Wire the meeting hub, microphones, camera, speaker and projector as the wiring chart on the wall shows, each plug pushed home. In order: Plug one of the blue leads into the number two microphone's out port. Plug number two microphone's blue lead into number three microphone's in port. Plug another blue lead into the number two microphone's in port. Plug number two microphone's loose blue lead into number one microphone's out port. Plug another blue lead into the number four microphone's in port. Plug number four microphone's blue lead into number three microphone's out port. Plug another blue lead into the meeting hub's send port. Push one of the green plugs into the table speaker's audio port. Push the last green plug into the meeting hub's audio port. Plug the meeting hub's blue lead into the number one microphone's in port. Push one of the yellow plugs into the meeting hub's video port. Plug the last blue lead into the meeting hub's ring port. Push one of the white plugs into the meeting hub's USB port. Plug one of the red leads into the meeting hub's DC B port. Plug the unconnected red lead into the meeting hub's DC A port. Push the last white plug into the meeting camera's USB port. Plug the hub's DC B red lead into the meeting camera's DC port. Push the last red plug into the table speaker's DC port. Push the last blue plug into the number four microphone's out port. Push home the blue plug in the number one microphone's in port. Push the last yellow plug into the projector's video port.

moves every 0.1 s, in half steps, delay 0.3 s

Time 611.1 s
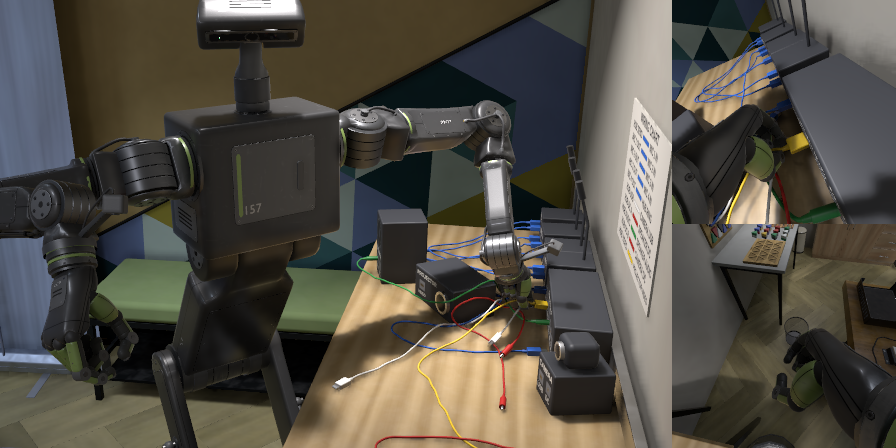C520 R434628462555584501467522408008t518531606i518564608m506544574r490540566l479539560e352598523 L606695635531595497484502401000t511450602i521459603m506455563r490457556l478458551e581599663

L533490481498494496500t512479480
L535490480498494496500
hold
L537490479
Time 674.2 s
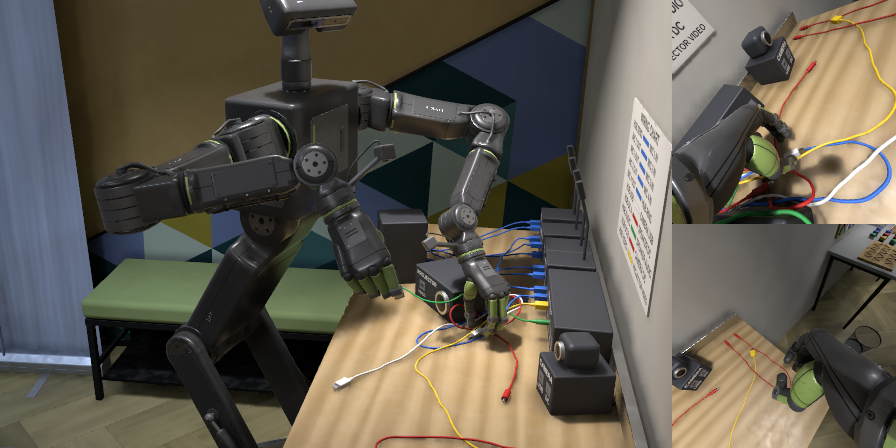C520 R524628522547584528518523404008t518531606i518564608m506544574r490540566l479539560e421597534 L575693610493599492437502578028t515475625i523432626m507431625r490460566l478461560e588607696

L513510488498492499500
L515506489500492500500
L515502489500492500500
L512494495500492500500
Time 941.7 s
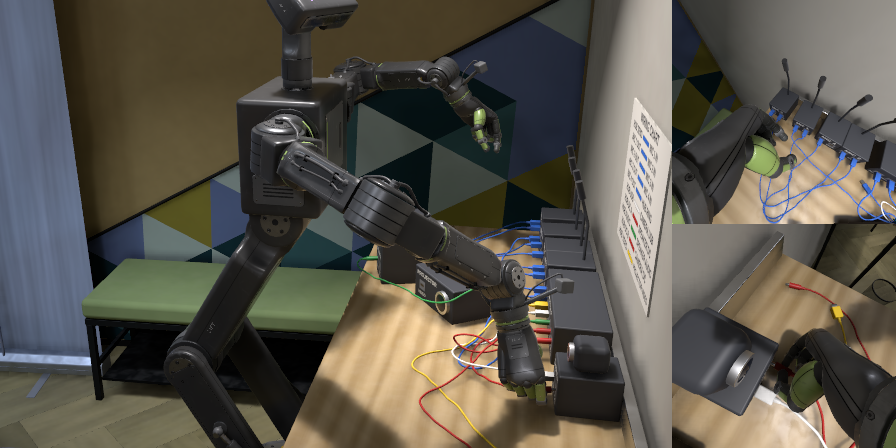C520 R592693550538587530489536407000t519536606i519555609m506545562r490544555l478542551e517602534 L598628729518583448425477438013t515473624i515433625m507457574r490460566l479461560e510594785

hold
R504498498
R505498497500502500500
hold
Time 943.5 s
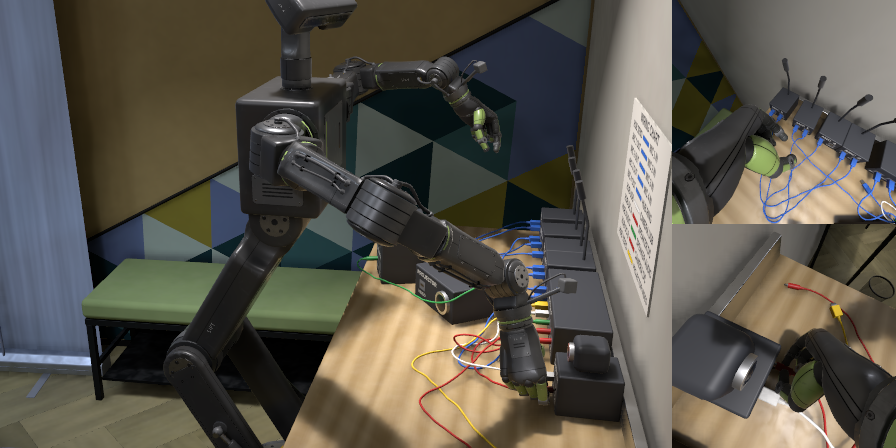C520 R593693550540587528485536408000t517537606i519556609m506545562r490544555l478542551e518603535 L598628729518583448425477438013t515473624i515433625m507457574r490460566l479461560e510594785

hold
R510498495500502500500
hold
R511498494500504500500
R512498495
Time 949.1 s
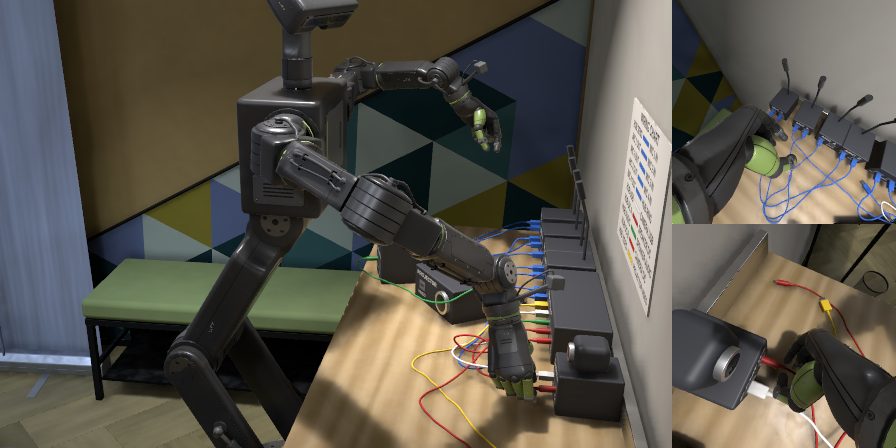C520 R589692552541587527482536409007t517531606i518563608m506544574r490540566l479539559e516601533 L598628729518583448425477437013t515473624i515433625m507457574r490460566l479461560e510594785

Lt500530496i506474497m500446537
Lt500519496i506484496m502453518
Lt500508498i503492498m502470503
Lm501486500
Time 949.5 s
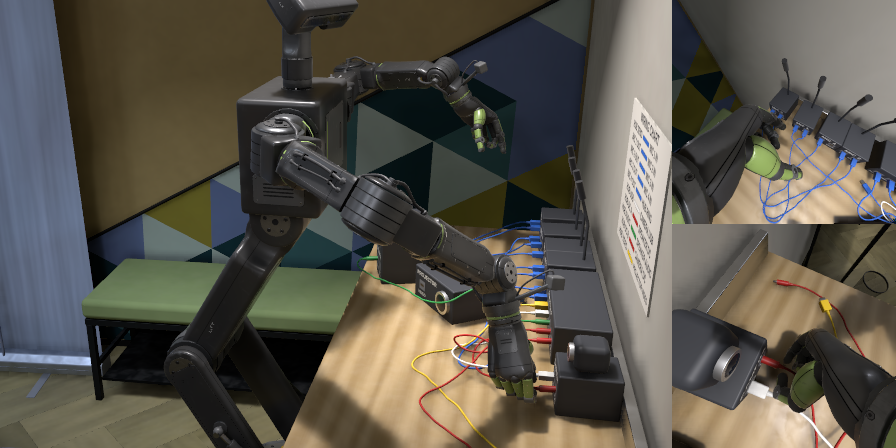C520 R589692552541587527482536409007t517531606i518563608m506544574r490540566l479539559e516601533 L598628729518583448425477438063t515499626i520406627m504436616r490460566l479461560e510594785

hold
hold
hold
hold
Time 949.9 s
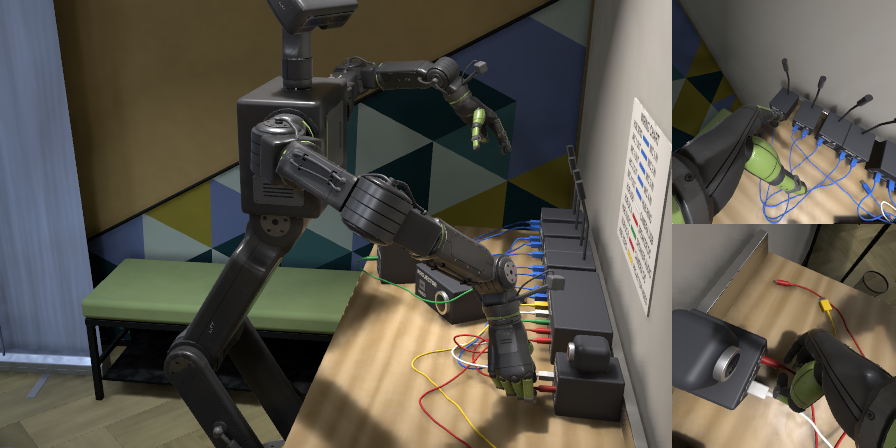C520 R589692552541587527482536409007t517531606i518563608m506544574r490540566l479539559e516601533 L598628729518583448425477438096t515512623i524394624m506395625r490460566l479461560e510594785

R493482499t500496500i499504500 Lt500483502i500512501m500512500
R491464492499500502500
R492452467495500506500 Lt500485501i500513500m500512500
R496454441492498509500i500501500 Lt500490500i500511500m500512500
R502470415487494512500 Lt500490500i500512500m500512500
R509488402482488511500 Lt500488500i500512500m500512500
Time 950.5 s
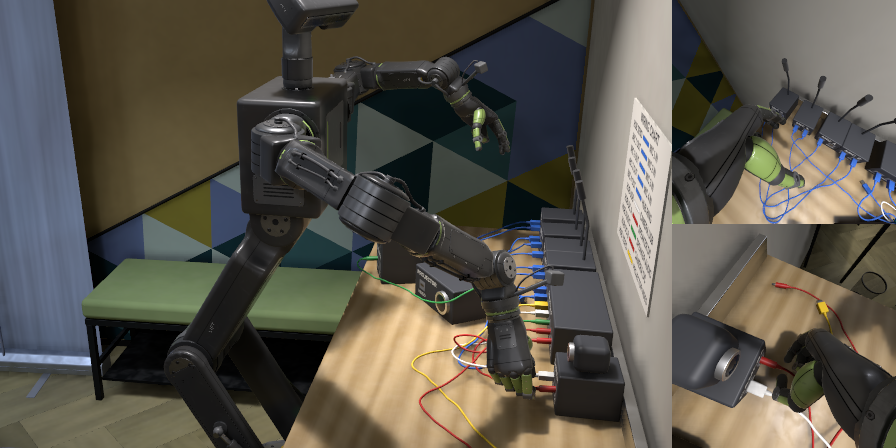C520 R588689551541588526482536409011t517529606i517566608m506544574r490540566l479539559e514600532 L598628729518583448425477438081t515500625i523404626m506403625r490460566l479461560e510594785

R512498394478482507500 Lt500489500i500512500m500512500
R509502394475476502500 Lt500491500i500512500m500512500
R508504396474472499500 Lt500491500i500512500m500512500
R506504399474474496500 Lt500490500i500505500m500511500
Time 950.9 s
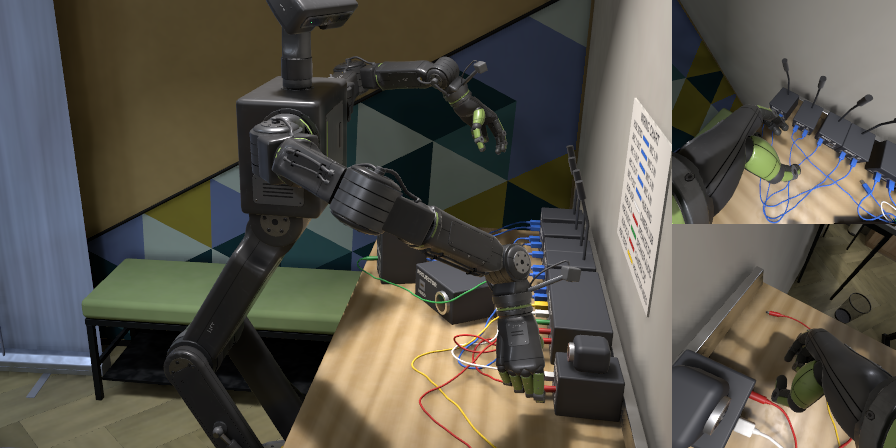C520 R588683535533592520484526405013t517528606i517567608m506544574r490540566l479539559e511596531 L598628729518583448425477437054t515487625i523418625m506417625r490460566l479461560e510594785

R500512408477482493500 Lt500496500i500505500m500505500
R498522419481488494500 Lt500495500i500504500m500504500
R499528449488494495500 Lt501495498i500505499m500503499
R499528480 Lt500498500i500501500m500501500
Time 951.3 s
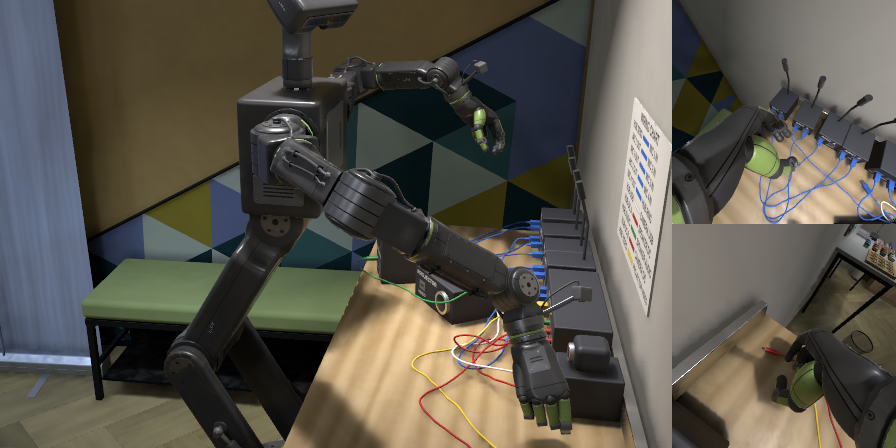C520 R590684512529595508502508400013t517528606i517567608m506544574r490540566l479539559e509598529 L598628729518583448425477437028t515475625i524432625m506432626r490460566l479461560e510594785

R498518496497498497500 Li501500500
Li500499500
hold
hold
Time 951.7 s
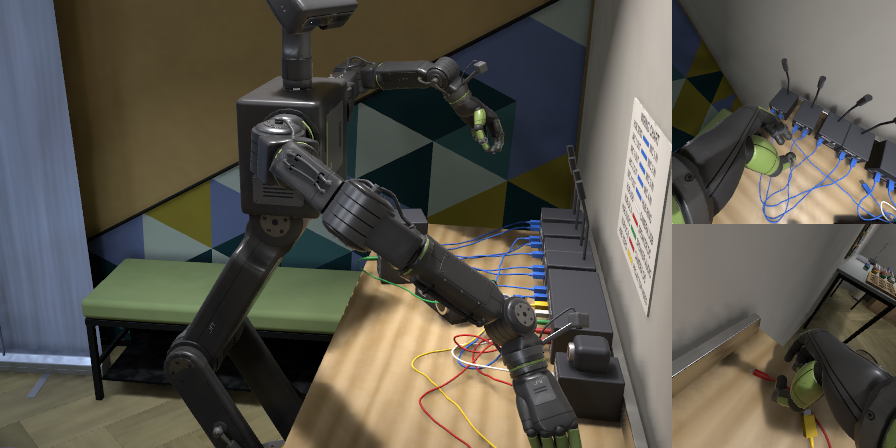C520 R590690500532595502507499400013t517528606i517567608m506544574r490540566l479539559e509602530 L598628728518583448425477437018t515470624i523436625m506436625r490460566l479461560e510594785

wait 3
R499498502 L499498502
hold
R499498502
L499498502
hold
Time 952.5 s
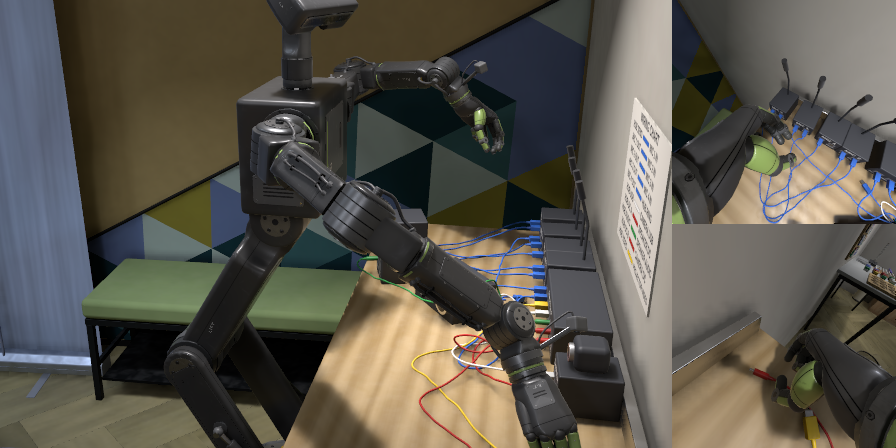C520 R590691500533595501508498400013t517528606i517567608m506544574r490540566l479539559e509603530 L598628729518583448425477438021t515471625i524435625m506435625r490460566l479461560e510594785

hold
R497486500
R497478500500502500500
R497484500
R497496500
R500508500
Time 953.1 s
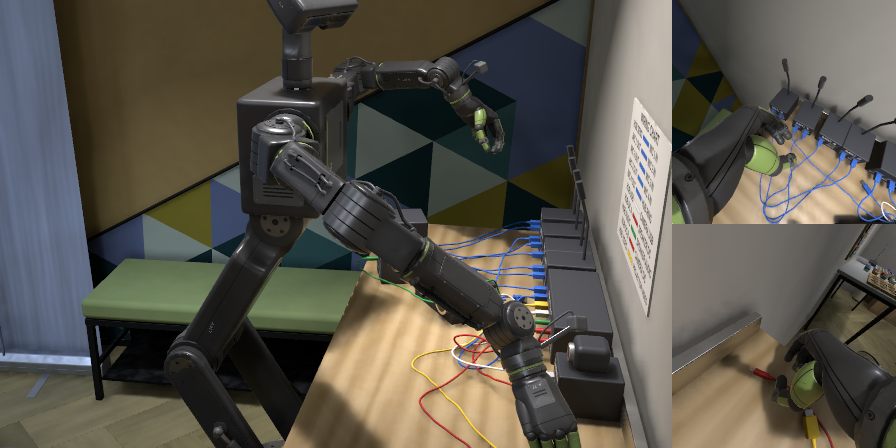C520 R590690500532595501508498400013t517528606i517567608m506544574r490540566l479539559e509602529 L598628729518583448425477437021t515471625i524435625m506435625r490460566l479461560e510594785

R500514500
R499510502
hold
hold
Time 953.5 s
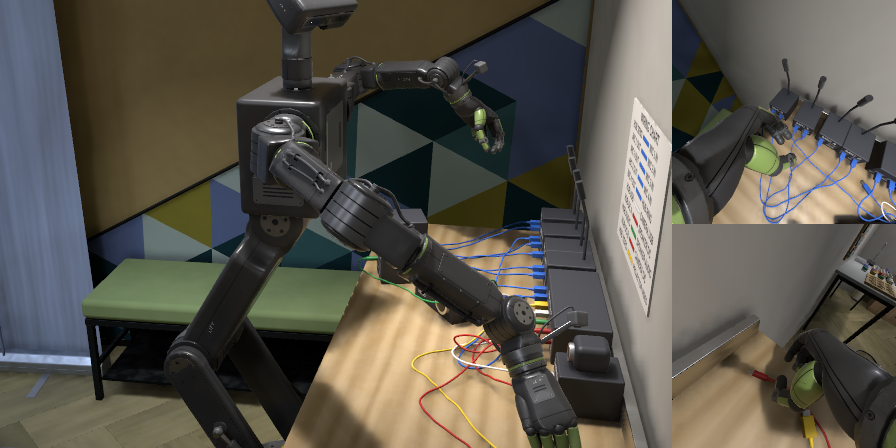C520 R590689500532595501507498400013t517528606i517567608m506544574r490540566l479539559e508602529 L598628729518583448425477437021t515471625i524435625m506435625r490460566l479461560e510594785

hold
hold
R511506502i500499500
R524518505
R532528509
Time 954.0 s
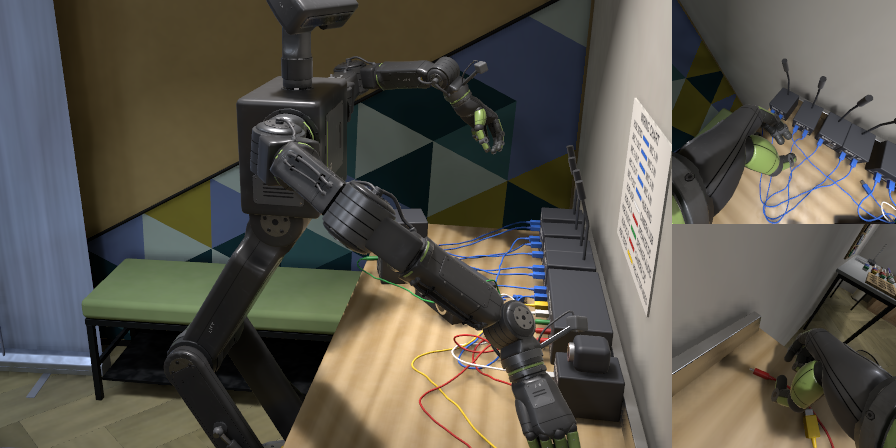C520 R590690500532595501507498400013t517528606i517567608m506544574r490540566l479539559e509603530 L598628729518583448425477437021t515471625i524435625m506435625r490460566l479461560e510594785

R530534508
R517530504
R504524501
R498520499 L494498500
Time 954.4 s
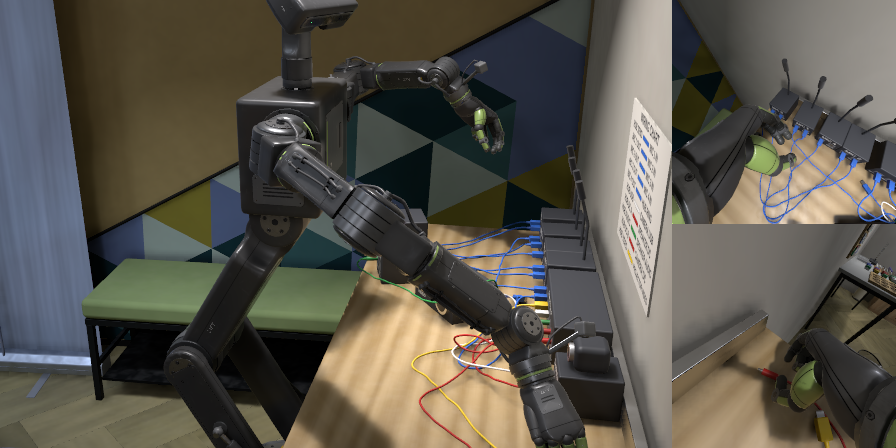C520 R595694501532595501507498400012t517528606i517566608m506544574r490540566l479539559e514606533 L598628729518583448425477437021t515471625i524435625m506435625r490460566l479461560e510594785

R499518502
R497510500
hold
Rt500500501
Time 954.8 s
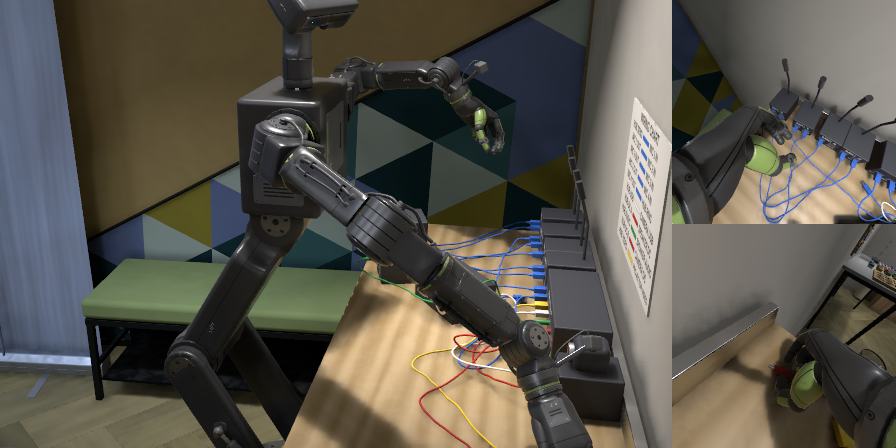C520 R597701501532595501507498400012t517528606i517566608m506544574r490540566l479539559e518611537 L598628729518583448425477437021t515471625i524435625m506435625r490460566l479461560e510594785

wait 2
Rt500504501i500495500
hold
Ri501495500
Rt500503500i501495500
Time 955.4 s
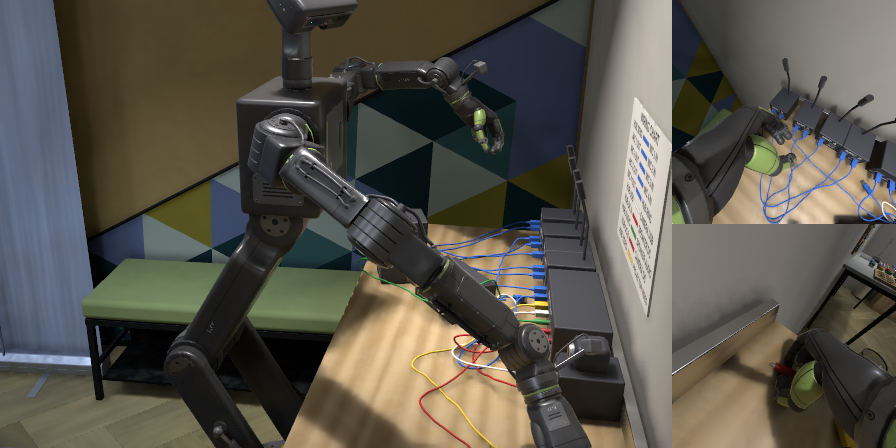C520 R597702501533595501507498400012t517528606i517566608m506544574r490540566l479539559e518612537 L598629729518583448425477438021t515471625i524435625m506435625r490460566l479461560e510594785

Ri501495500
Rt500498500i501495500
Ri501495500
Rt500501499i500497498
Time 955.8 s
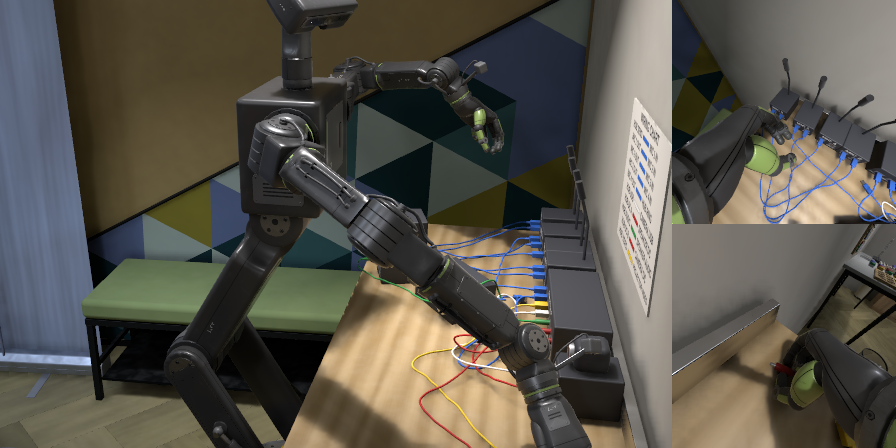C520 R597702502533595501507499400005t518532606i518560608m506544574r490540566l479539559e518612537 L598629729518583448425477437021t515471625i524435625m506435625r490460566l479461560e510594785

Rt500509497i501493495m500500498r500500498l500500498
Rt501516493i502489491m500500497r500500497
R497500500t502516492i503487491m500500497l501500497
R497498500t502516492i503486492m500500497r500500497
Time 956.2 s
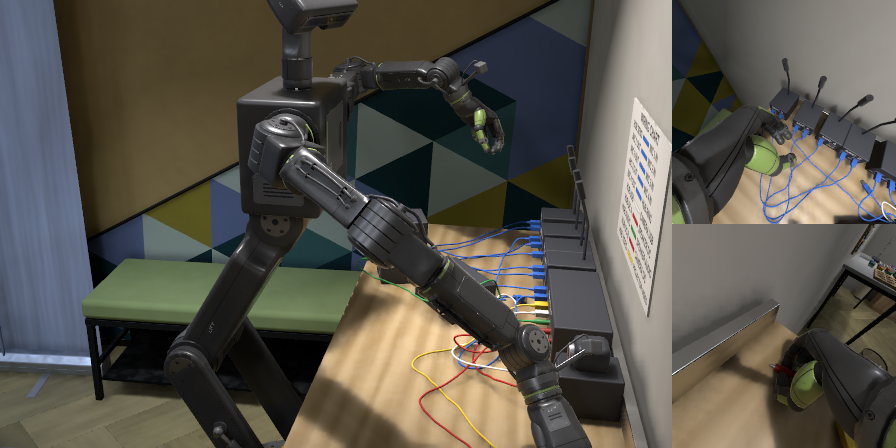C520 R597702501533595501507498400003t518531606i519555608m506544574r490540566l479539559e518612537 L598629729518583448425477438021t515471625i524435625m506435625r490460566l479461560e510594785

Rt501512495i502489495m500500497r500500497l501501497
Rt500507497i501493497m500500497
Rt500506497m500500497r500500497l500500498
Rt501508496i502492495m500500497l500500498
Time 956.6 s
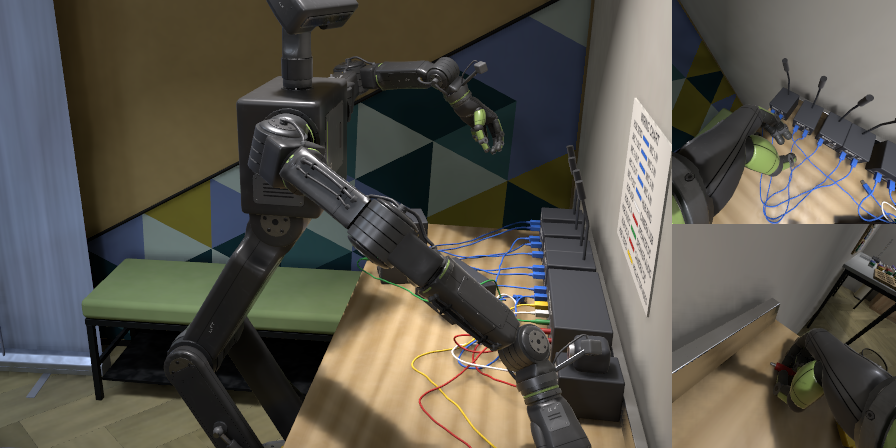C520 R597702502532595501507498400000t518535605i519555607m506544571r490540563l479539557e518612537 L598629729518583448425477438021t515471625i524435625m506435625r490460566l479461560e510594785

Rt500507497i501492496m500500497r500501497l500500498
Rt500506497i501493496m500500497l500501498
Rt500507497i501492496m500500497r500501498
Rt500509496i502491495m500501498r500501498l500501499
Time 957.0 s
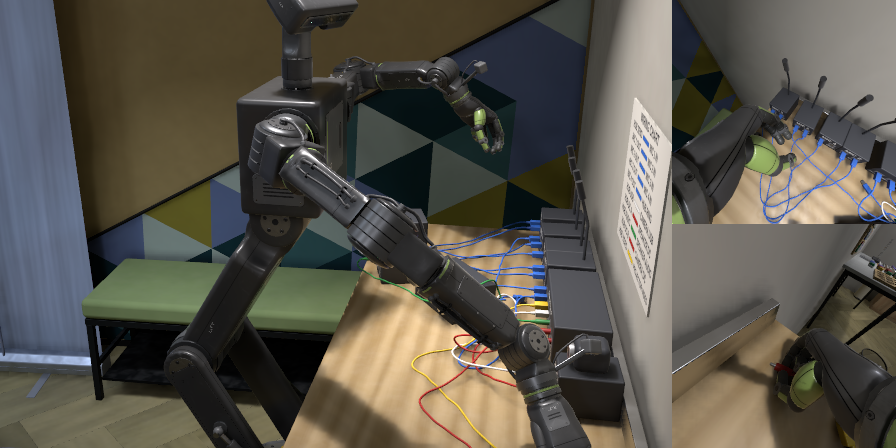C520 R597702502532595501507498400000t518535606i519555608m507544567r490540559l479540554e518612537 L598628729518583448425477437021t515471625i524435625m506435625r490460566l479461560e510594785

Rt500511495i502489494r500501499l500501499
Rt501512493i503488492r500501499
Rt502514492i502486491r499502499
Rt502512493i500488492
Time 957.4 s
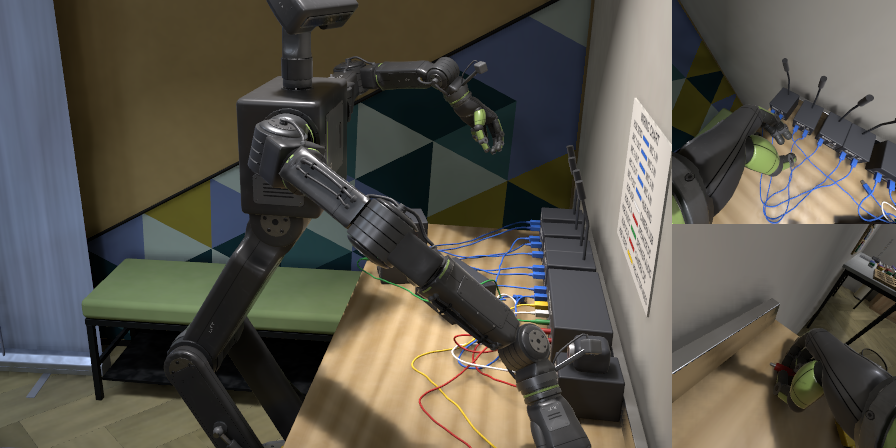C520 R597702502532595501507498400000t518535606i519555608m507544563r490541557l478541552e518612537 L598628729518583448425477437021t515471625i524435625m506435625r490460566l479461560e510594785

R499498502t501511494i502489494
R496488505t501509495i502491495
R496472507501502498500t501507496i500493496m500500499
R489452522503510497500t501506497
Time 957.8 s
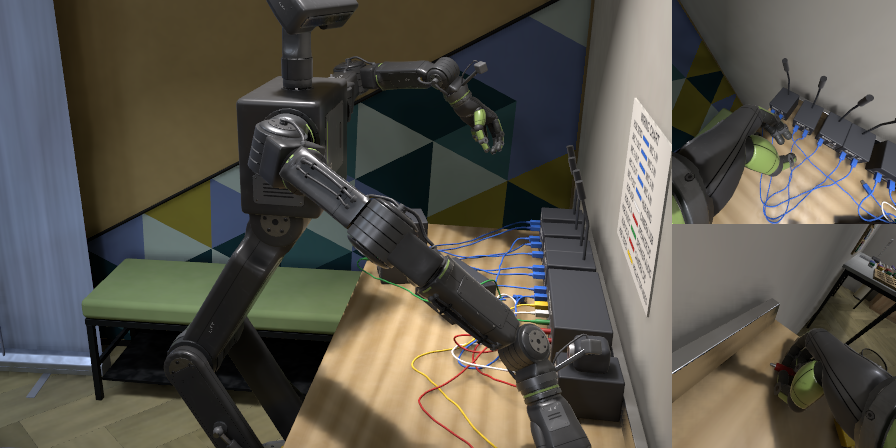C520 R597702501532595501507498400000t518535606i519555607m507545563r490543556l478542551e518612537 L598629729518583448425477437021t515471625i524435625m506435625r490460566l479461560e510594785

R478436544503516497500
R468432562502522494500t501508496i501492496
R461438575502526494500t502510495i502490495m500500501
R459446587504526495500t502511494i502489494
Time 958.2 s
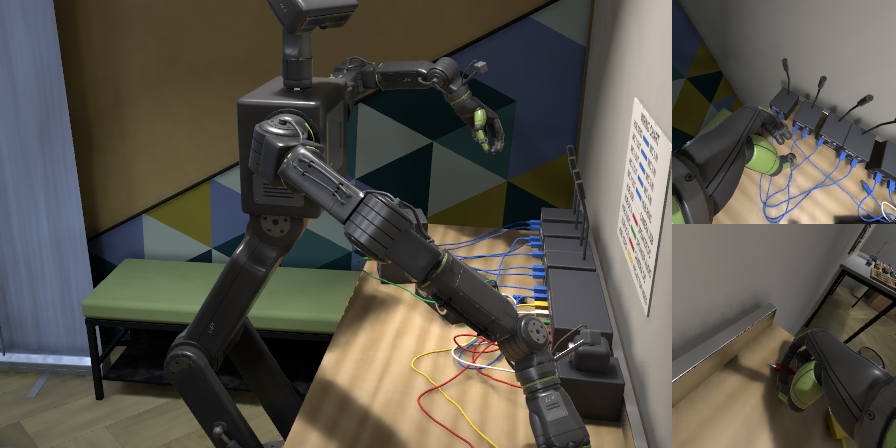C520 R596697504533594501504499400000t517535606i519556608m507545562r489543556l478542551e516608535 L598629729518583448425477437021t515471625i524435625m506435625r490460566l479461560e510594785

R460456589504524495500t502513492i501487492
R459466594504520495500t502515491i500486491
R459472597505516497500t502516490i501485490
R456480597506512500500i502485491
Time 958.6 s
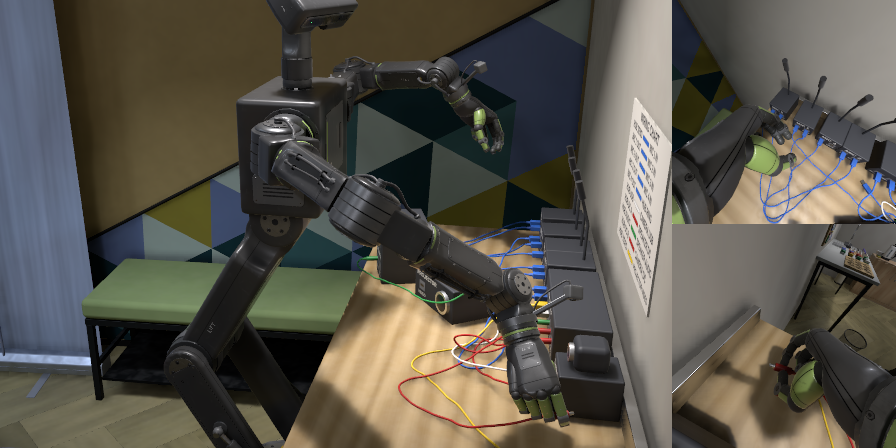C520 R589683519536593496487501401000t518535606i522555608m507545563r489543556l478542551e511600530 L598628729518583448425477437021t515471625i524435625m506435625r490460566l479461560e510594785

R457486598504510498500e525492514
R459490599503508500500e531500519
R459490599504506501500e533506520 Le503502500
R460494595506504502500e536510526
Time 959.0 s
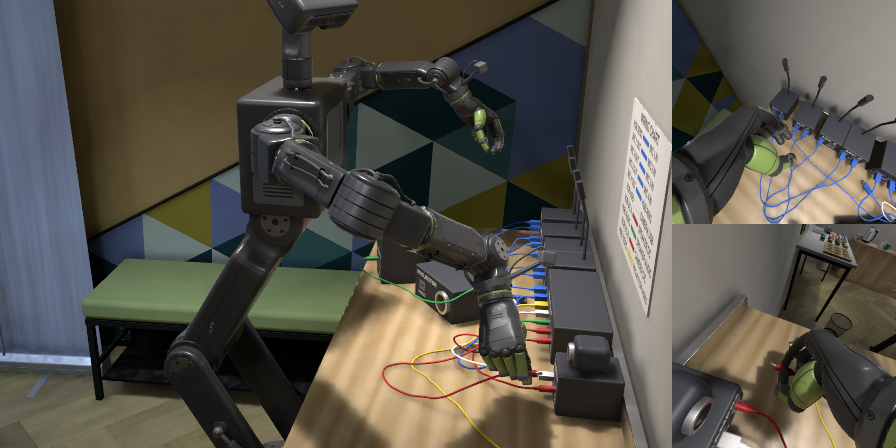C520 R580677539538592494475504403000t518535606i519555608m507545563r489543556l478542551e511598531 L598629729518583448425477437021t515471625i524435625m506435625r490460566l479461560e510594785

R461498588504502501500e536510526
R470496572
R478500547503502500500t503515491i503486491
R488498524t502511494i502490494m500500499
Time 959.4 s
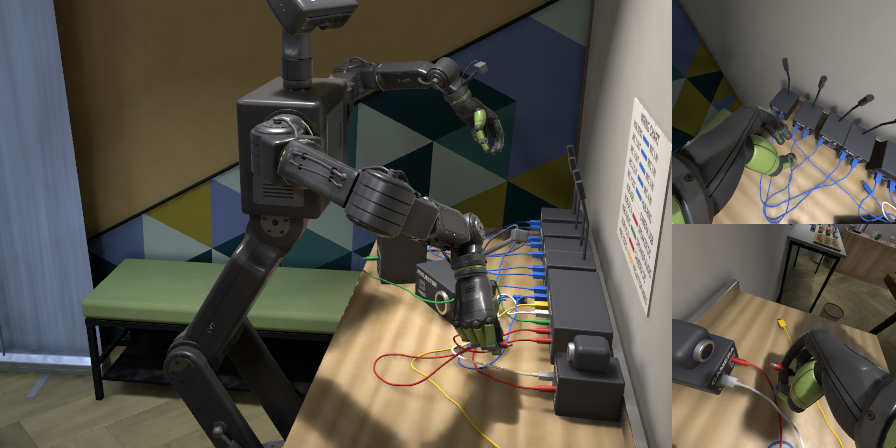C520 R572676560538592494470506405000t518535606i519555608m507545563r489543556l478542551e518599535 L598629729518583448425477437021t515471625i524435625m506435625r490460566l479461560e510594785

R495498506502500501500t501506497i501494497l500500499
R497500500
hold
hold
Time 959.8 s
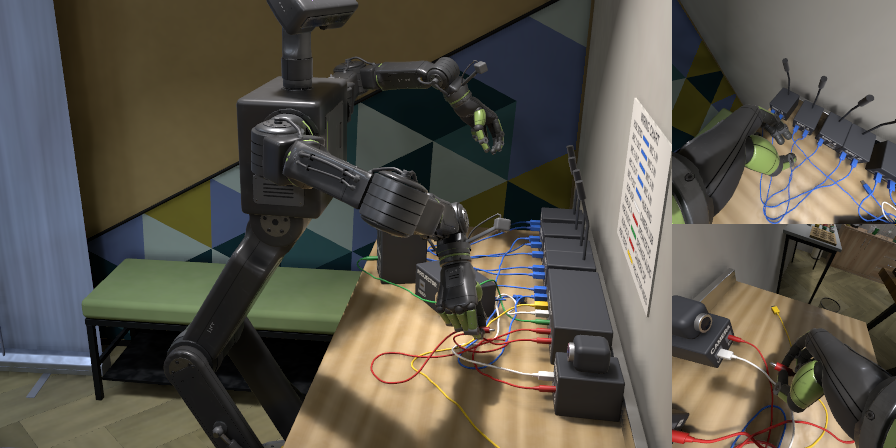C520 R567675571538592495469508405000t518535606i519555608m507545563r489543556l478542551e523601538 L598629729518583448425477438021t515471625i524435625m506435625r490460566l479461560e510594785

R498498499
hold
hold
R498498496
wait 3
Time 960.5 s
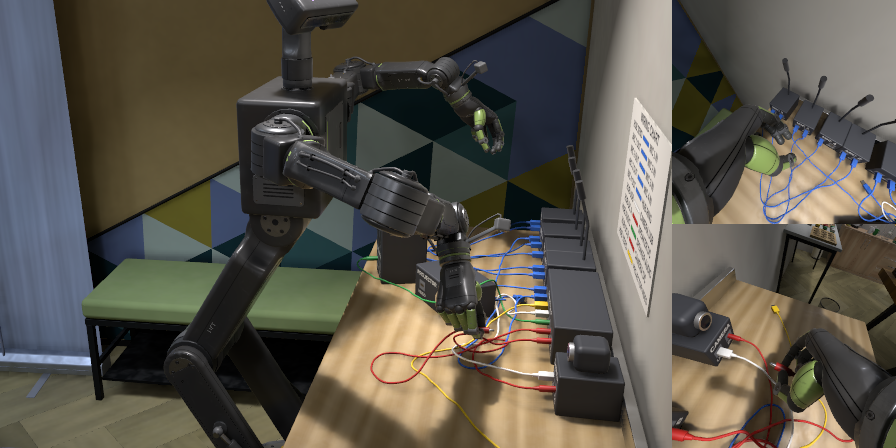C520 R567675571537593496470508405000t518535606i519556608m507545562r489543556l478542550e523601539 L598629729518583448425477438021t515471625i524435625m506435625r490460566l479461560e510594785

B499501501
B491505508
B479512520
B466519532
B456525541
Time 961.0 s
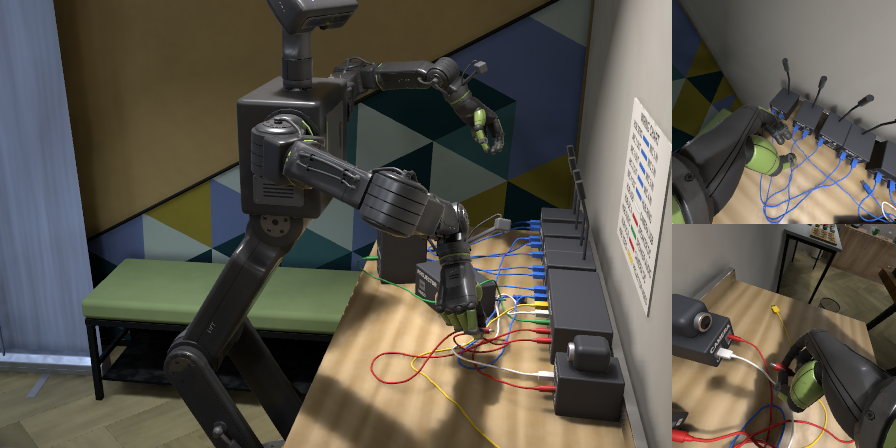C520 R568675571537593496470508405000t518535606i519556608m507545562r489543556l478542550e523600539 L598629729518583448425477437021t515471625i524435625m506435625r490460566l479461560e510594785

B450528546
B447529549
B449528547
B455525542
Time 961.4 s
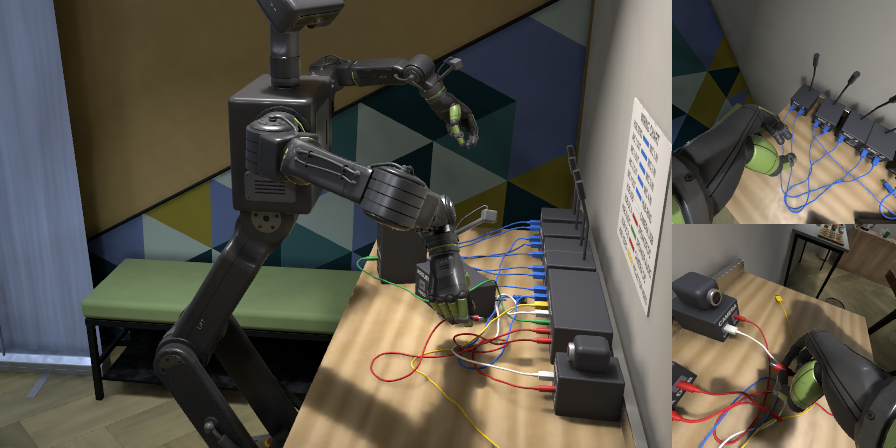C520 R563676588538593499478508403000t518535606i519556608m507545562r489543556l478542550e521600552 L580628748523584450431477431021t515471625i524435625m506435625r490460566l479461560e486594798

R504504493 B464520534
B475514524
B488507512
hold
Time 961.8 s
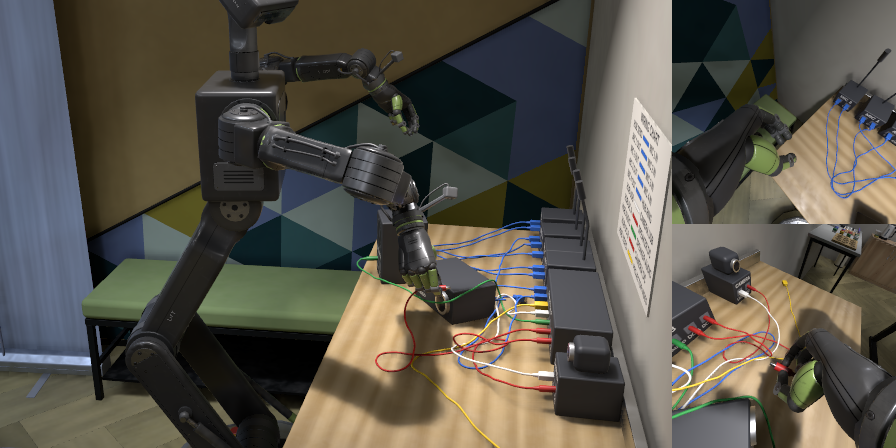C520 R552675618538593504491508401000t518535606i519556608m507545562r489543556l478542550e516601576 L546628779530583453441477423021t515471625i524435625m506435625r490460566l479461560e449594814

hold
hold
hold
hold
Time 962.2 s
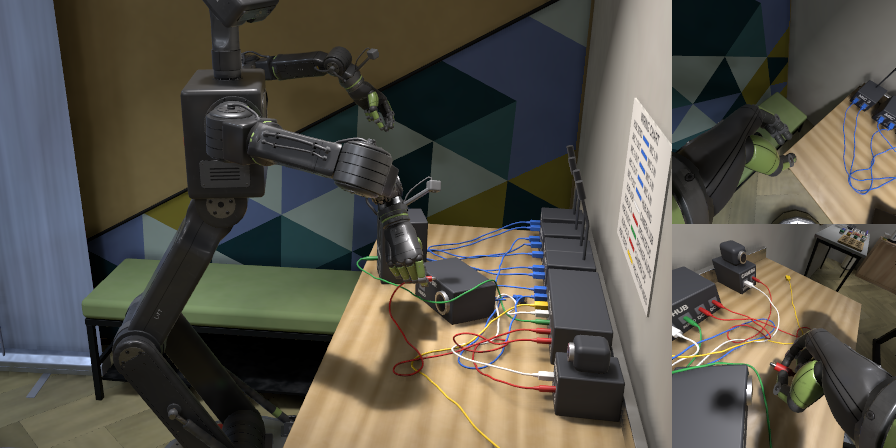C520 R548675627538592506496508400000t518535606i519556608m507545562r489543556l478542550e514601583 L535628787532583455445478420021t515471625i524435625m506435625r490460566l479461560e436594818

hold
hold
hold
hold
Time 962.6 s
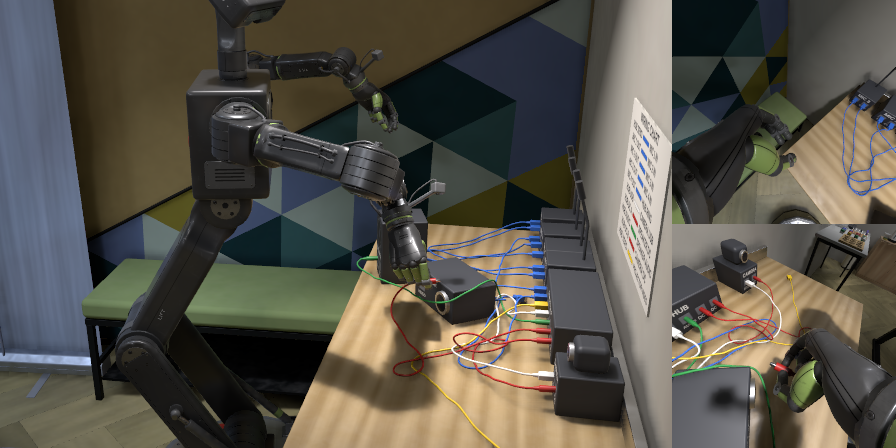C520 R549676626537593506496508400000t518535606i519556608m507545562r489543556l478542550e514601583 L536629787531583455445477420021t515471625i524435625m506435625r490460566l479461560e436594818

hold
R484496512496502499500
R471494530493502499500
R462494559493500499500e540494569
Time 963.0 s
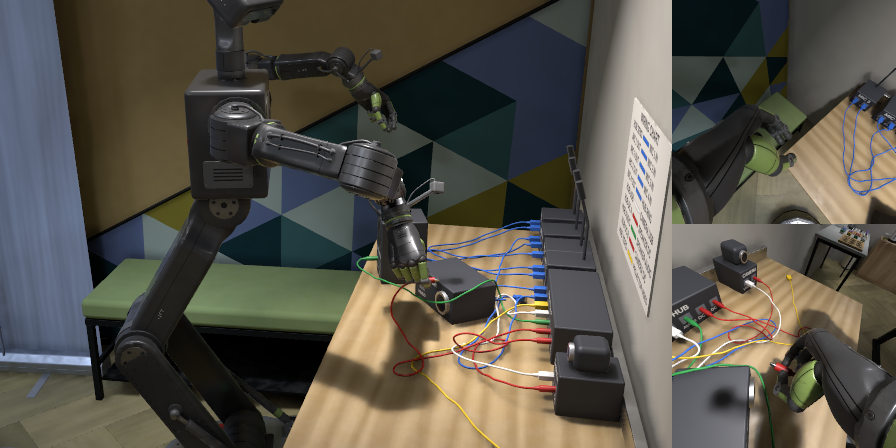C520 R549676626537593506496508400000t518535606i519556608m507545562r489543556l478542550e514601583 L536629787532583455445477420021t515471625i524435625m506435625r490460566l479461560e436594818

R456498581493498499500e552478598
R454502593494494500500t500507496i501492495m500500501l501500501e549478617
R455506598497492503500i501493496e538488618
R450508597499492504500e528488620
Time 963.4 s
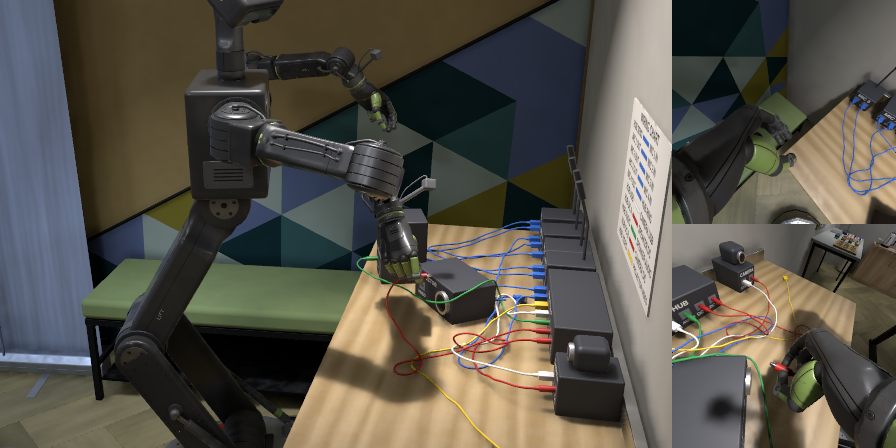C520 R544675633538593502495504400000t518535606i519556608m507545562r489543556l478542550e519601591 L536628787532583455445477420021t515471625i524435625m506435625r490460566l479461560e436594818

R447512592500492503500e518500611
R438516587500492503500
R429522582499494504500
R423526574499494504500e488566585
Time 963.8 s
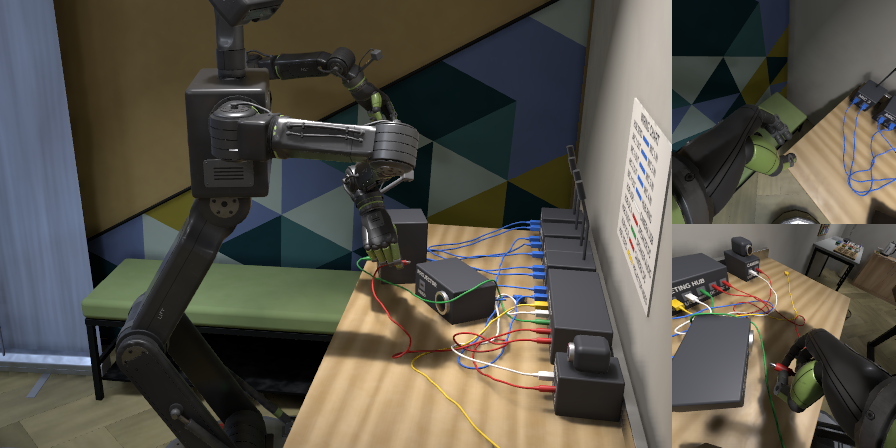C520 R534676654537593501500501400000t518535606i519556608m507545563r489543556l478542551e528597616 L536629787531583455445477420021t515471625i524435625m506435625r490460566l479461560e436594818

R423532568499496504500e477592570
R433544556e468604552
R449550543499498502500e466588542
R473546525e474558527
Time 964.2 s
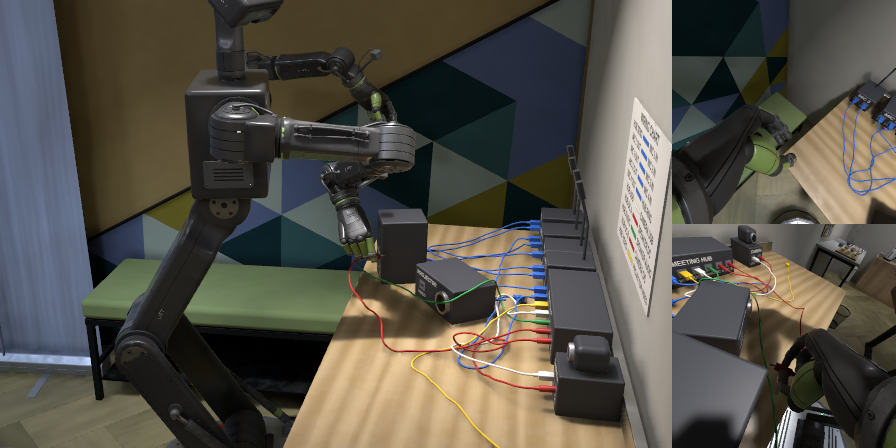C520 R520681672534594502505500400000t518535606i519556608m507545563r489543556l478542551e528606637 L536628787532583455445477420021t515471625i524435625m506435625r490460566l479461560e436594818

R492536509e484536510
R499520502e492520501
R500506497
hold
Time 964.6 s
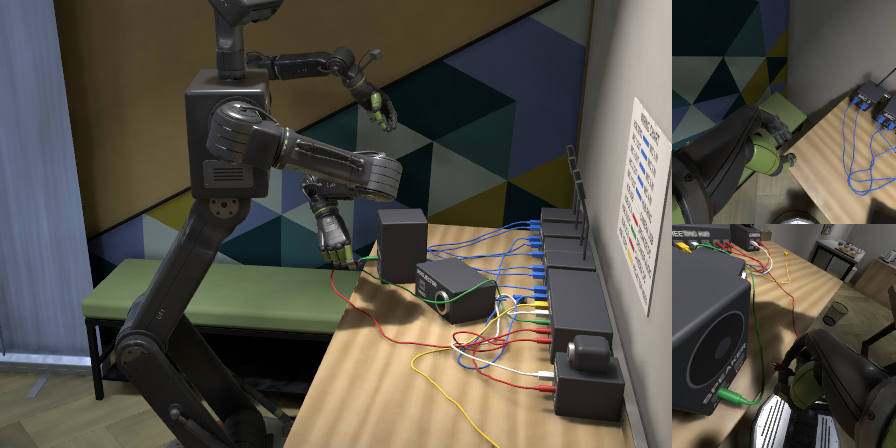C520 R509691682533594501507498400000t518535606i519556608m507545563r489543556l478542551e522624646 L536629787532583455445477420021t515471625i524435625m506435625r490460566l479461560e436594818

hold
hold
R498498499 L501508487500492503500t500493500i500504501m500505500
L502524473500484506500
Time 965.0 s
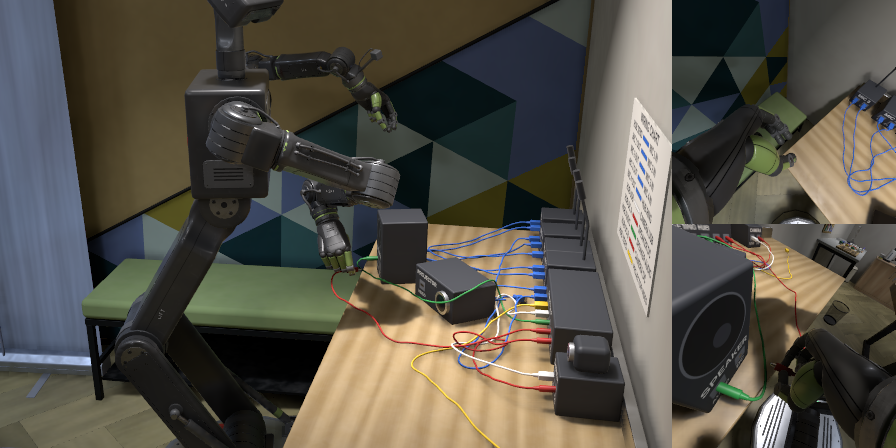C520 R509694683533595501507499400000t518535606i519556608m507545563r489543556l478542551e521626646 L536629787532583455445477420021t515471625i524435625m506435625r490460566l479461560e436594818

L507542456498472509500t500493500i500505500m500505500
L510554445497462513500t500497499i500505499
L511556438495454512500t501493498i500505499m500503499
L511554438495450512500t500499500m500503500
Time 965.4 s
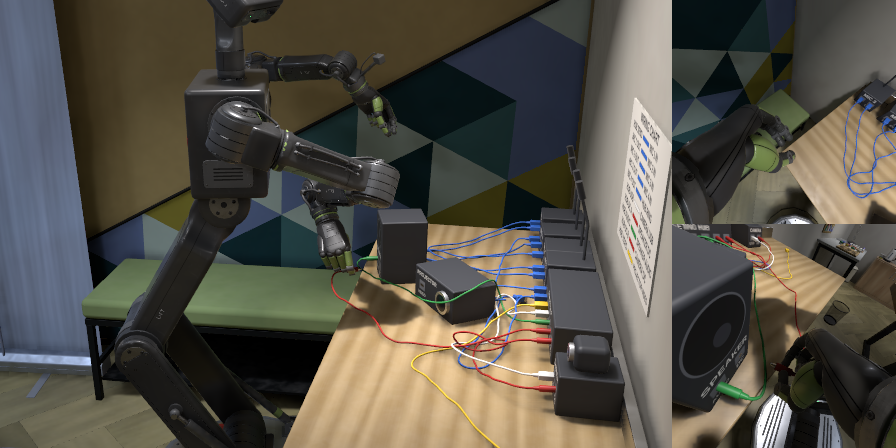C520 R509694683533594501507499400000t518535606i519556608m507545563r489543556l478542551e521626646 L536632784533584457452476416011t515466625i524439626m506440626r490460566l479461560e440594818

L510550443494448510500t500493498i499502499m500504498r500500499l500500499
L510542448492448509500t501487495i499505498m500506497r500500497l500500497
L508536451491448508500t500502500i500500501m500501500r500500501l501500500
L507530456490446505500m500499502e580514466
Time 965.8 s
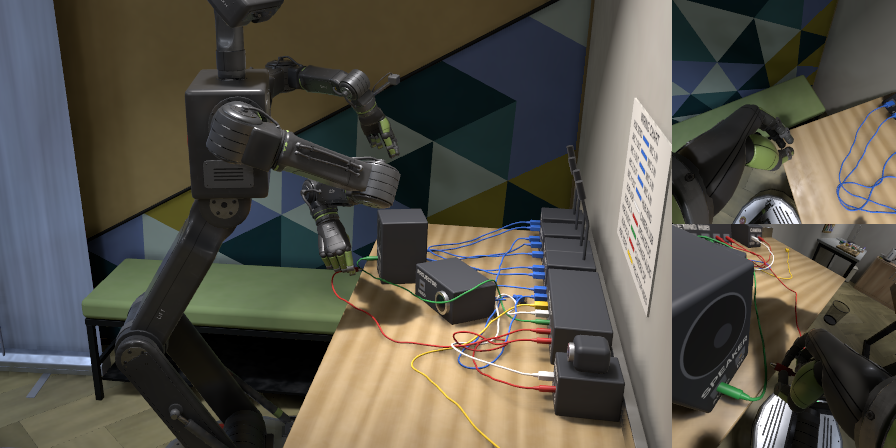C520 R509694683533594501507499400000t518535606i519556608m507545563r489543556l478542551e521626646 L539645771538586466485469406003t515461624i524444625m506443625r490460566l479461560e460597816

L506524460492446503500r500500502l500500502e570514465
L506518463493446502500e564516463
L505514464494446500500e558504463
L506510468494446500500e554492462
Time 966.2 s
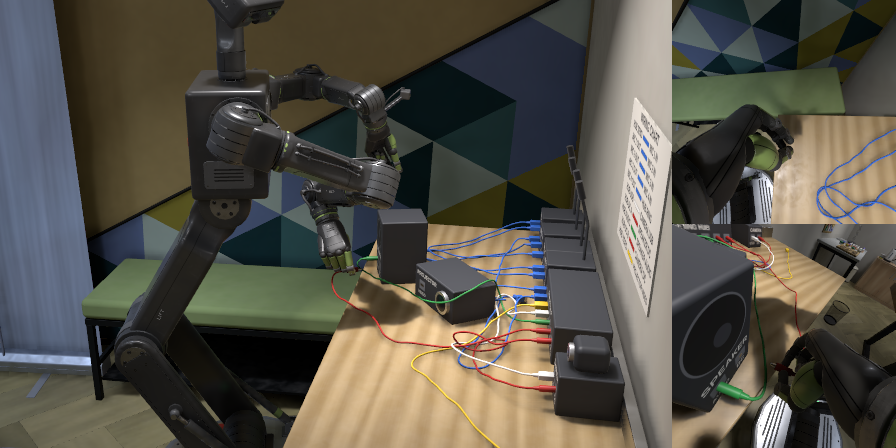C520 R509694683533595501507499400000t518535606i519556608m507545563r489543556l478542551e521627646 L542653762545586477524464410001t515461624i523444626m506445625r490460566l479461559e479602810

L506502471496444499500e550480464
L504500474497444497500e542472470
L505496476497444497500e541470464
Re500494503 L505494476498446499500e537468466
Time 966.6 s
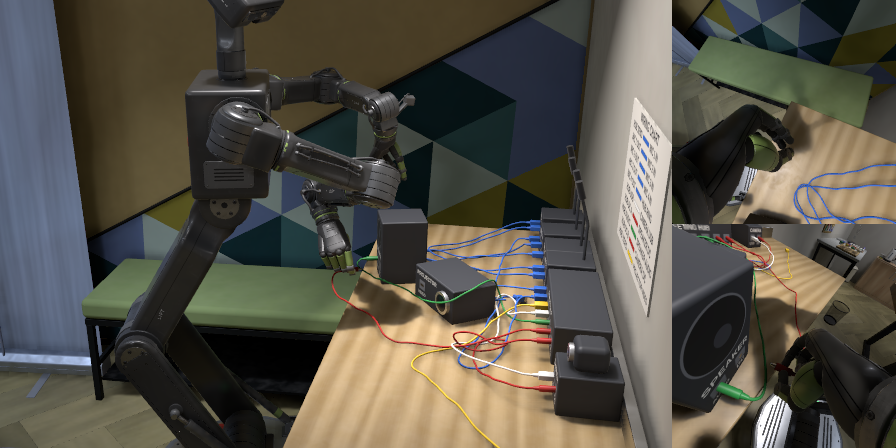C520 R509694683533594501507499400000t518535606i519556608m507545563r489543556l478542551e521627646 L544656756551586493557460428003t515462624i523444626m506444626r490460566l478461560e492602801

Re500496503 L507494474498444499500e538458462
L508500472500444500500e537466458
L512496471500442500500
L512498468500444503500e534492455
